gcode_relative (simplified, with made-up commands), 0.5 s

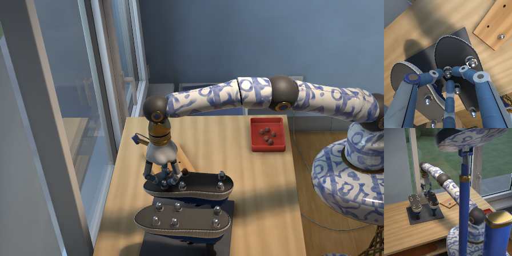R 671 156 183, 0 0 -100, -88 -48 0, 20, tips 0 -19 145, 19 5 145, -10 12 144. Base. Camera 473 1354 1278, 7 -80 -60, -100 -5 -6

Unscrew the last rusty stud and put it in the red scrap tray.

G91 G1 X-43.5 Y-42.2 Z22.2 A0.1 B-0.2 C-2.1 S29.6
M100 (thumb) 0.0 -2.4 1.1
M100 (index) -0.4 4.6 1.2
M100 (middle) -6.9 -1.1 2.3
